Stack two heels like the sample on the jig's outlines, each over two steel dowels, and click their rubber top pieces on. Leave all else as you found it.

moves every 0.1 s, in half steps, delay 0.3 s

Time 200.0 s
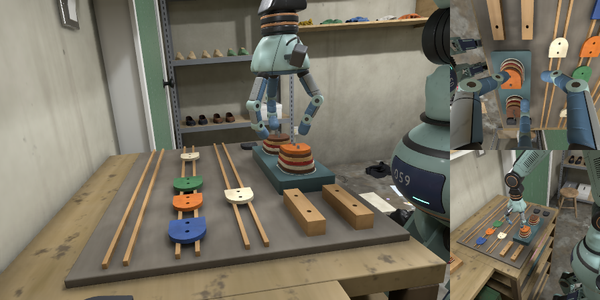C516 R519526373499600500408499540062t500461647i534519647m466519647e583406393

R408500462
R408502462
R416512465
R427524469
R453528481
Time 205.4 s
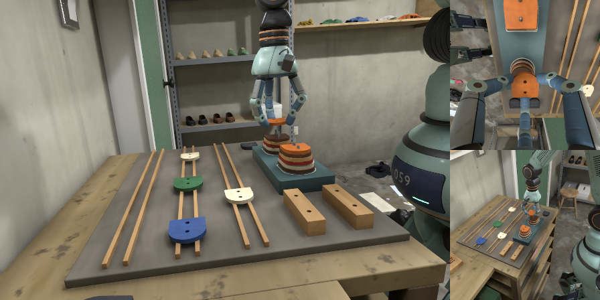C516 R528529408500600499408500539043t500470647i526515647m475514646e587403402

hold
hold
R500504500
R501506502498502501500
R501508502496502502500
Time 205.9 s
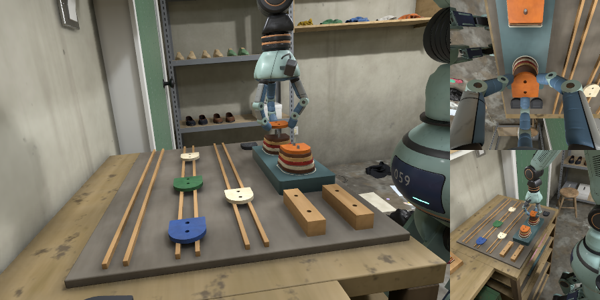C516 R528530408500600500408500539043t500470647i526515647m475514646e587404402

R501510502
R500510500498500501500
R500510500
R500510500
R500508500
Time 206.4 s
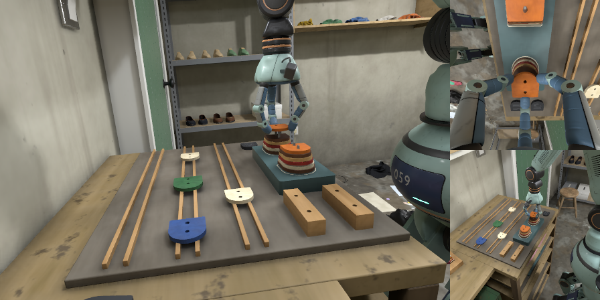C516 R528532408499600498408500540043t500470647i526515647m475514646e586404403

R500510500
R500510500
R500510500
R500510500
R500508500
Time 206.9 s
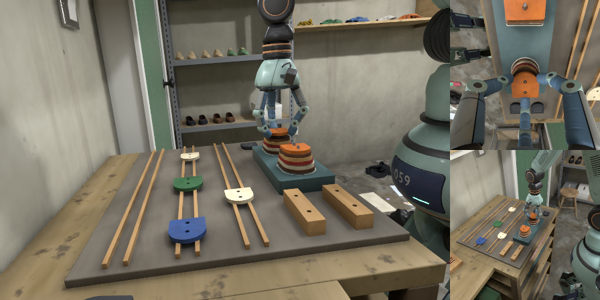C516 R528535408499600498408500540043t500470647i527515647m476514646e584405403

hold
hold
R500500500
hold
hold
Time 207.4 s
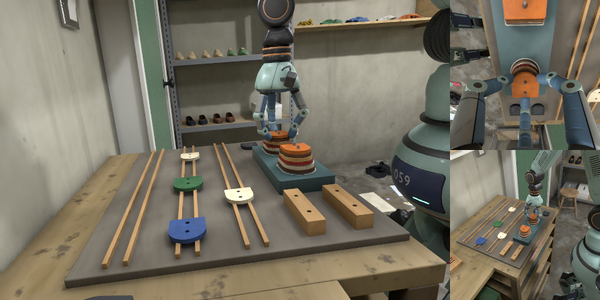C516 R528536408499600498408500540043t500470647i527515647m476514646e583405403

hold
Rt500514495i483490493m515491494
Rt500506498i492496498m506496498
Rt500499500i501500500m499500500
Rt500497500i502501500m498501500
Rt500495500i504502500m496502500
Rt500493500i506503500m493504500
Ri505503500
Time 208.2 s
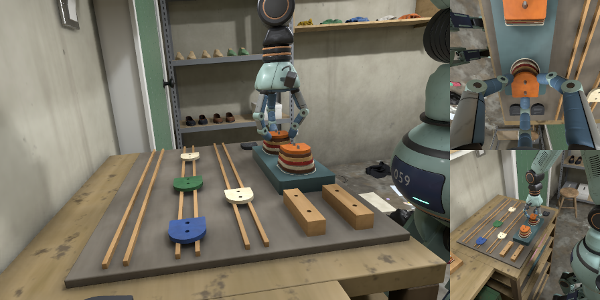C516 R528536408499600498408500540046t500469647i528516647m474515646e583405403

Rt500497500i503502500m496502500
Ri500501500
hold
hold
R500492500
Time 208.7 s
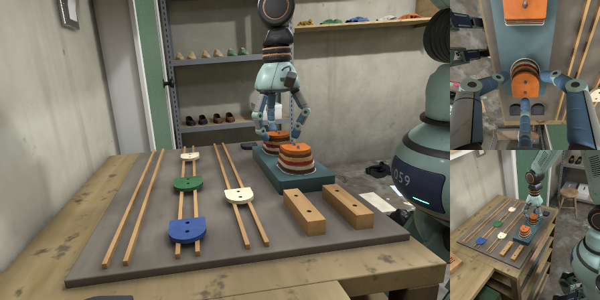C516 R528536408499600498408500540060t500462647i533519647m467519647e583405403

R500480500
R497464495
R493454486
R481462460
R467476436
R457490421502500499500
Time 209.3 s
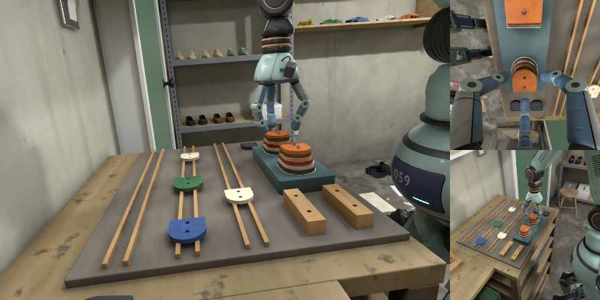C516 R528530408499600498408500540060t500462647i533519647m467519647e587404403

R454498414
R454500409
R454500409500498500500
R452500410
R452502410
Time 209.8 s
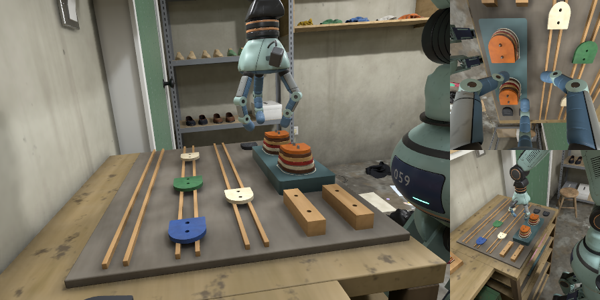C516 R517526385499600499408500540060t500462647i533519647m467519647e582406397

R458512418500500500500
R464524431
R476528456
R490526478
R497516495
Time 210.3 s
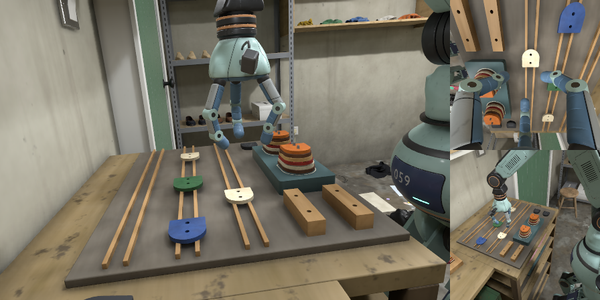C516 R505528362500600501408500539060t500462647i533519647m467519647e571413387

hold
hold
R500500500
R500502500t500503500i498498500m502499500
R500510500t500506499i493496498m507496499
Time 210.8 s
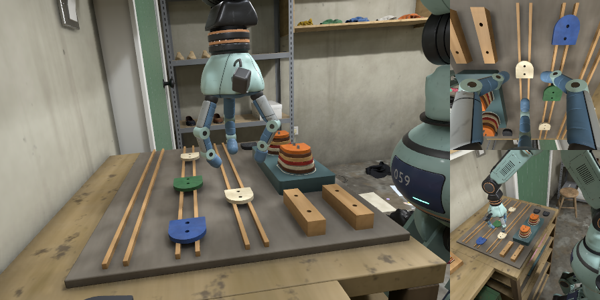C516 R504532360500600500408500539060t500462647i533519647m467519647e568416385

R502522499t500502500i498499500m502499500
R501538497
R501548497t500499500
R502552499
R502550499
R500538500
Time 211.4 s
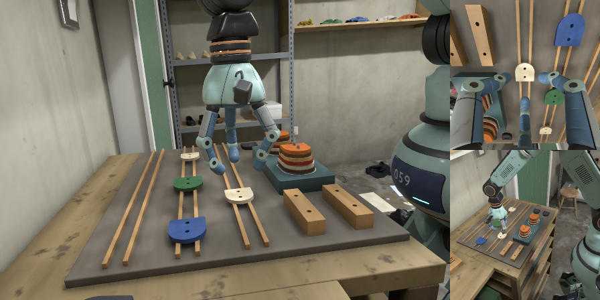C516 R504537360500600500408500539053t500465647i529517647m471517646e566417385

R500524500
R500510500
hold
hold
R500500500t500503500i496498500m503498500
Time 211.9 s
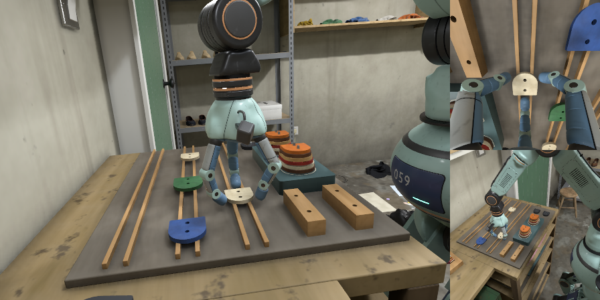C516 R504548359500600500408500539054t500465646i530518647m470517646e560423382

Rt500511500i489493500m510494500
Rt500511500m510494500
Rt500512500i489493499m510494500
Rt500503498i494496496m506497497
Rt500509495i486492492m513492493
Rt500514493i479488489m520488489
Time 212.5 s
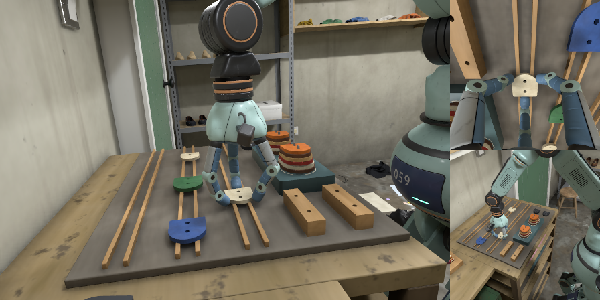C516 R504548359500600500408500539043t500471647i525515648m474515648e560422382

Rt500516494
Ri481489491m518490491
Rm518490492
hold
hold
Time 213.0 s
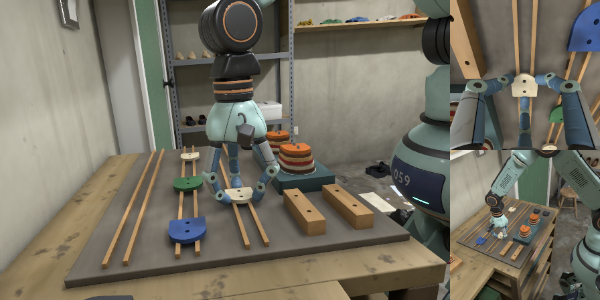C516 R504548359500600500408500539041t500471646i524514646m475514646e560423382

R500492500
R500480500
R500458500
R503436501
R512424507
R520422515
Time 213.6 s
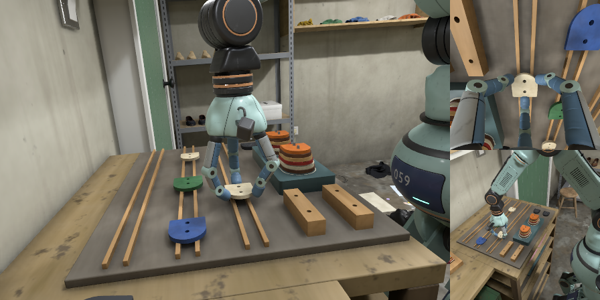C516 R504544359500600500408500539041t500471646i524514646m475514646e563420383

R534442524
R549472532
R566492544
R577498554
R578502556
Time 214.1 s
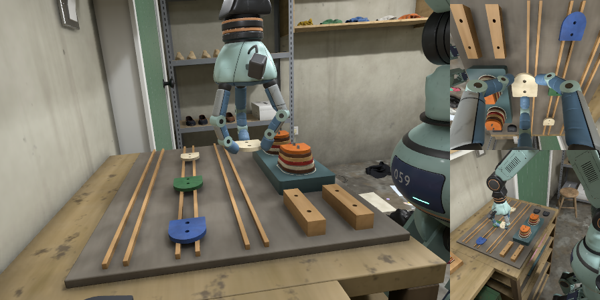C516 R512528364499600500408499539041t500471646i524514646m475514646e576410389

R574506551
R552512535
R528516517
R510512506
hold
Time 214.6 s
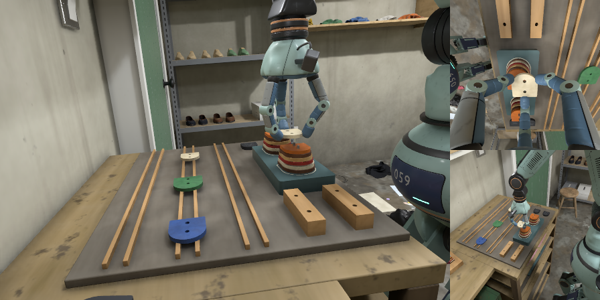C516 R531529378499600500408499539041t500471646i524514646m475514646e589403395

hold
R500500500
hold
R498504501499502498500t500516494i482488492m517489492
R498508501496502497500
R498510501496502497500
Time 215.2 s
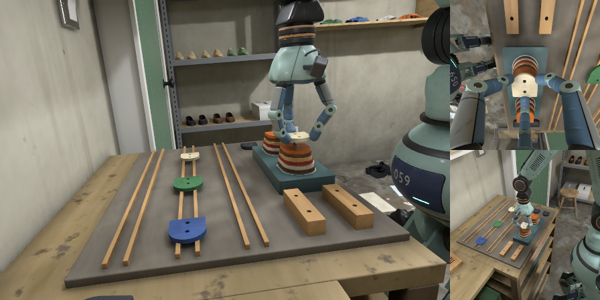C516 R532530379500600500408500539041t500471646i524514646m475514646e589403395

R498510501
R500510500
R500512500
R500512500
R500510500
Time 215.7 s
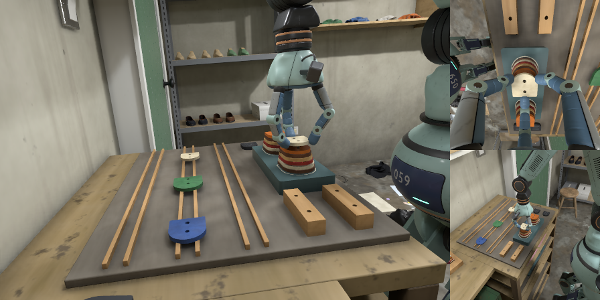C516 R532533379501600498409502540041t500471646i524514646m475514646e586404395

hold
hold
R500500500
hold
hold
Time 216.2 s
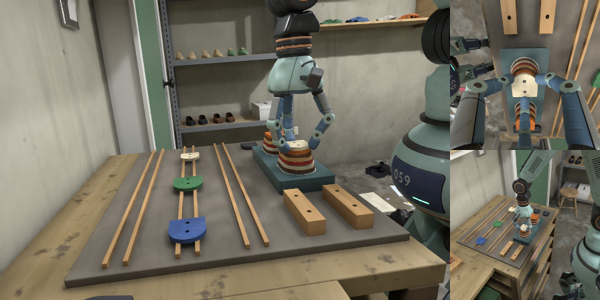C516 R532534379501600498409502540041t500471646i525514646m476514646e585405395

hold
Rt500515494i482490492m516490493
Rt500507497i491495497m508495497
Rt500499500i500500501m500500501
Rt500498500i502501500m498501500
Rt500496500i504502500m497502500
Rt500493500i507504499m494504499
Rt500493500i507504499m493504500
Rt500496500i505503500m495503500
Rt500499500i502501500
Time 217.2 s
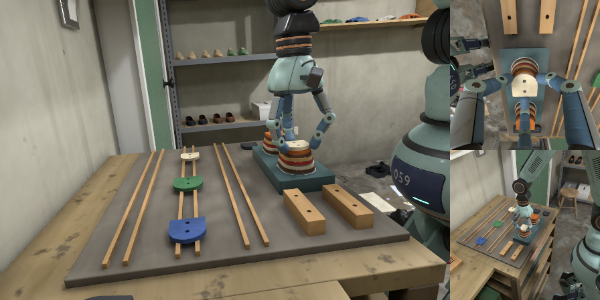C516 R532534379501600498409502540047t500467646i527515647m473515646e585405395

hold
hold
R500494500
R500484500
R494472505
R483460515
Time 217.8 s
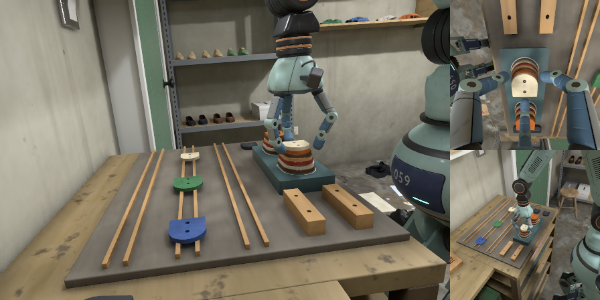C516 R532534379501600498409502540059t500462646i533519646m467519646e585405395

R461464530
R438480546
R423494557
R417498562503498501500
R417500562
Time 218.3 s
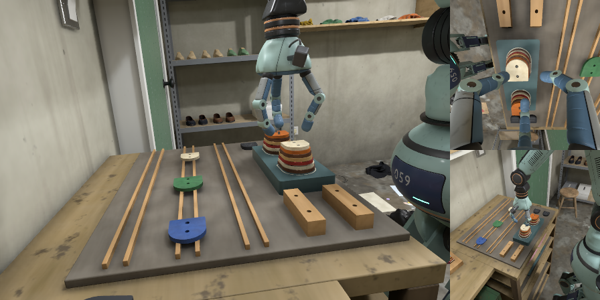C516 R524526385501600498408502540059t500462646i533519646m467519646e586404397

R420500559
R418500560
R419500562
R417500562502498504500
R419500562
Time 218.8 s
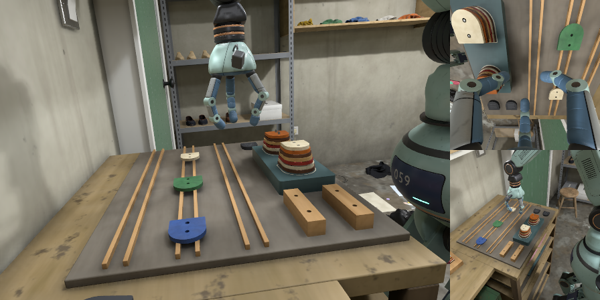C516 R501526401502600499408502539059t500462646i533519646m467519646e571412401

R425510556
R433522550503500501500
R453528536
R477528518
R493518503
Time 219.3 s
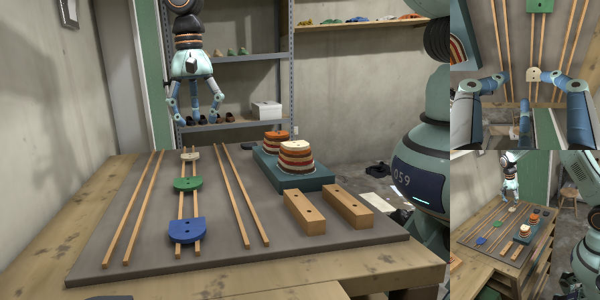C516 R479528417501600499408501539059t500462646i533519646m467519646e555424408

R498508501
hold
hold
R499502498t500501500i499500500
R501512497t500503499i495498499m504498499
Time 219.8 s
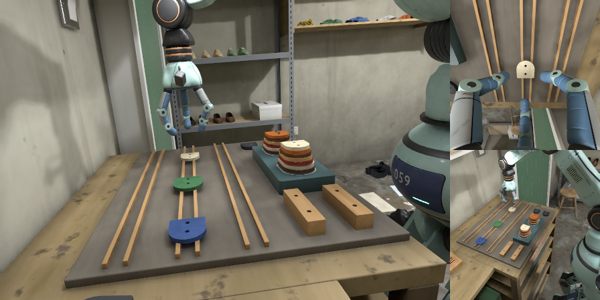C516 R476532420500600500408500539059t500462646i533519646m467519646e552428409

R501524497t500513497i484491496m515491496
R499540498t500505499i494497499m506497499
R499550498t500513497i484491495m516491495
R499550498t500494502i508504502m493504502
R499548498
R499536498
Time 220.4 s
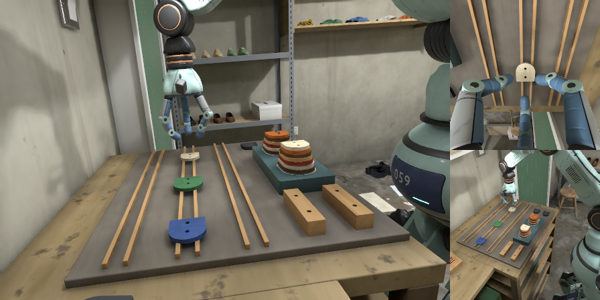C516 R476537419500600500408500539039t500471645i523513644m476513644e550430409

R502522499
Rm498501501
R500502500
hold
hold
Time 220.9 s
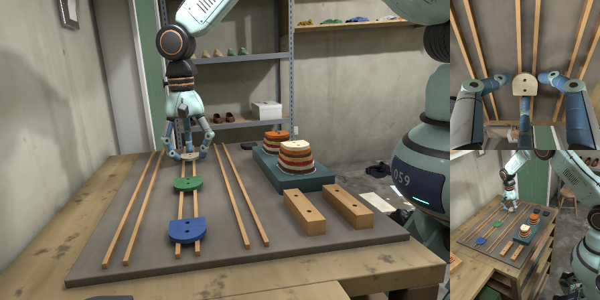C516 R476549419500600500408500539053t500465647i530517646m470517646e546435410

Rt500506500i495498500m505497500
Rt500512500i490495500m511494500
Rt500512500i490495500
Rt500509500i490494500
Rt500505497i494496497m507496496
Rt500510495i486491493m515491492
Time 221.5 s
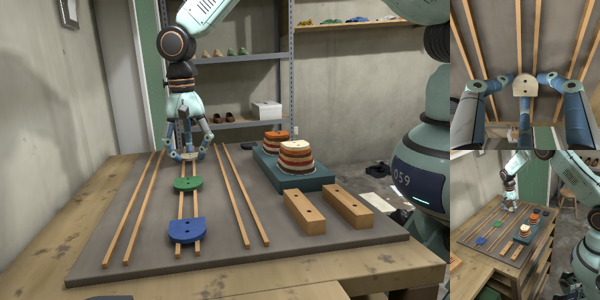C516 R476548419500600500408500539043t500472647i526515647m474515648e546435410

Rt500515493i480488489m521487489
Rm520488490
Rt500515494i481489491m519489491
hold
hold
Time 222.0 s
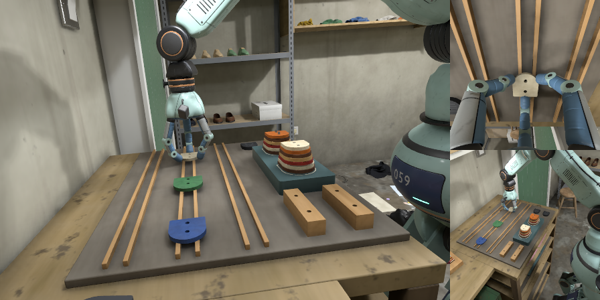C516 R476548419500600500408500539041t500472647i525515646m475514646e546435410

R500492500
R500478500
R504456500i485491493
R513438498i484492493
R532428493
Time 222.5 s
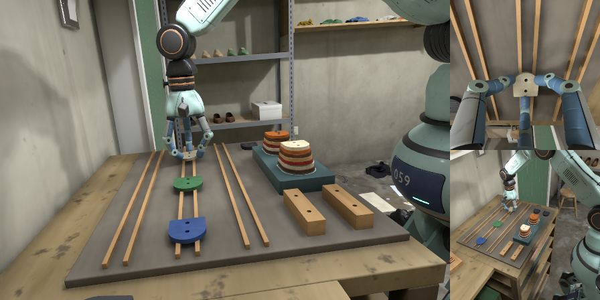C516 R476547419500600500408500539035t500476645i523512645m477512645e547435410

R557432488
R578448482
R592468480
R599484479
R600494478
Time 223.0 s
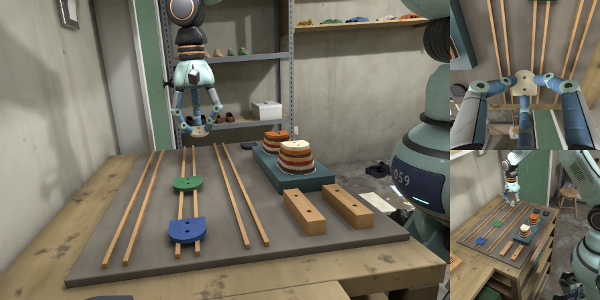C516 R488529417500600500408500539033t500476645i523512646m479511645e561419407

R600500478
R599500479
R592502480
R583506482
R555514489
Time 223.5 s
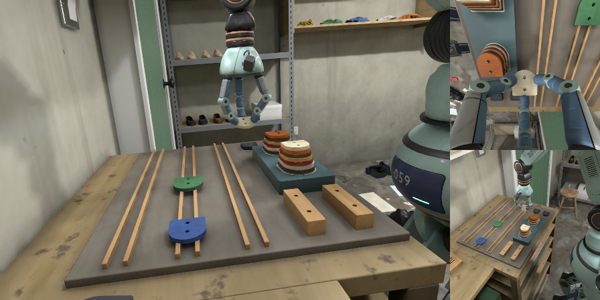C516 R512527412500600500408499539033t500476645i523512646m479511645e577408404

R526518494
R508512498
hold
hold
R499500503491502500500
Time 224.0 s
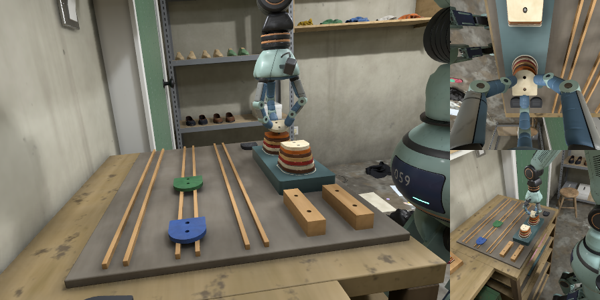C516 R528530408500600500408500539033t500476645i523512646m479511645e588403402

R498498505482502500500
R499498507479500497500
R499498507477500498500
R498498505477502498500
R498498505481502498500
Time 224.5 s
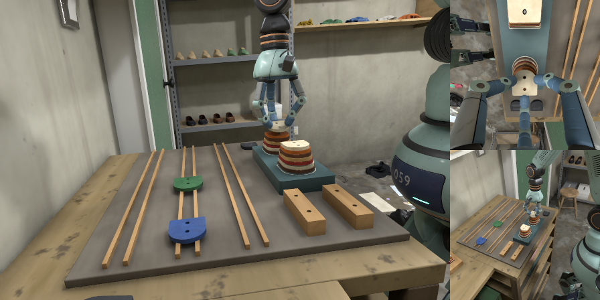C516 R528530409501600492408504539033t500476645i523512646m479511645e587404404

R497500504488500499500
hold
hold
hold
R503502501498500501500
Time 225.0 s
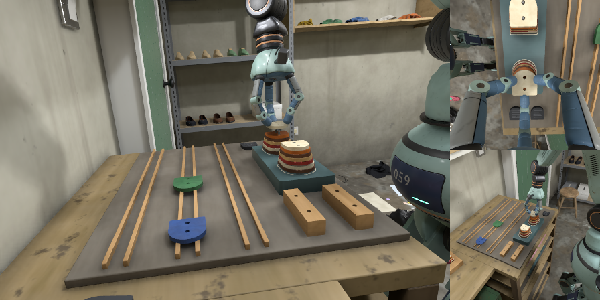C516 R528529410502597476409512539033t500476645i523512646m479511645e584405407

R501506502496500500500
R501508502495500498500
R500508500
R500510500
R500510500
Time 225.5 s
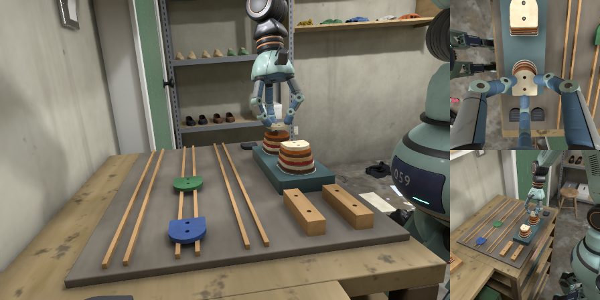C516 R528530410503596473409513538033t500476645i523512646m479511645e582406408

R500508500
R500508500
R500510500
R500510500
R500508500
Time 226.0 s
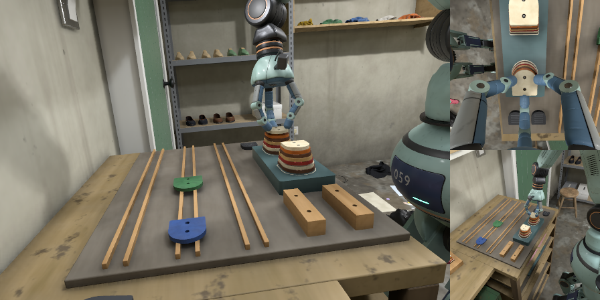C516 R528533410503596473409514538033t500476645i523512646m479511644e581407409

hold
hold
hold
R500500500
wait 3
Rt500510496i485493493m514493494
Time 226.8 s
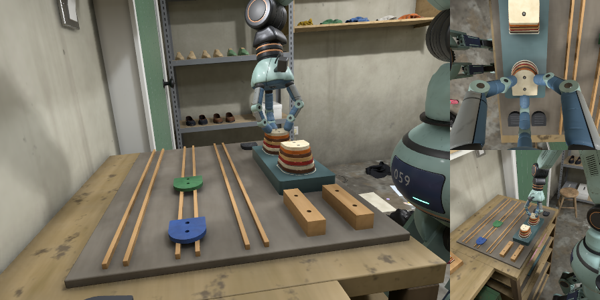C516 R528534410503596473409514538033t500476645i523512646m479511644e580407409

Rt500502498i493497497m506498498
Rt500491500i504504500m494504501
Rt500486501i510507501m488507502
Rt500486502i511508501m487508502
hold
Ri504502501m496503501
Ri501501500m500501500
Rm501500500
hold
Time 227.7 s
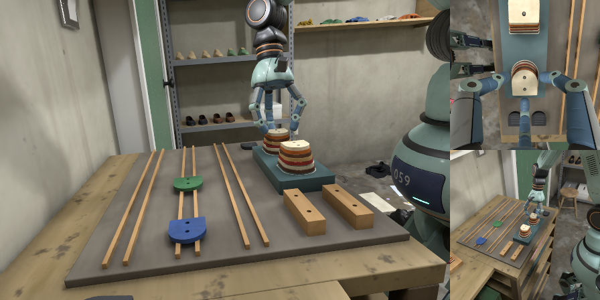C516 R528534410503596473409514538061t500462647i533519646m466519646e580407409

R500496500
R500488500
R503478505
R504466518503502501500
R505464538506504499500
R508476563515508499500
R510490584521512498500
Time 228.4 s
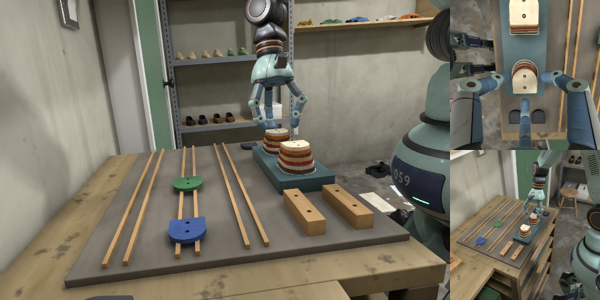C516 R528530411503596473409513538061t500461647i533519646m467520647e584405408

R509498593526514499500
R510508590525512501500
R510524575523510502500
R506534555518508500500
R502534528511504499500
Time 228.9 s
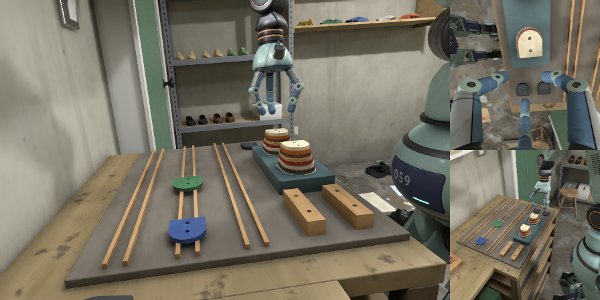C516 R530526432501599489413506549061t500461647i533519646m467520647e587404411

R500526509504502500500
R501512502
hold
hold
hold
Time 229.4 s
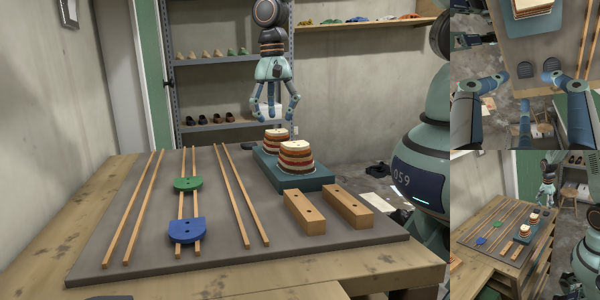C516 R531533442500600500415500553061t500461647i533519646m467520647e583406413

R500512500t500502500i498498500m503498500
R500526500t500510498i488493497m513492497
R501540502t500505499i494497499m506496499
R501548502t500500501i501500500m499501500
R500548500t500496501
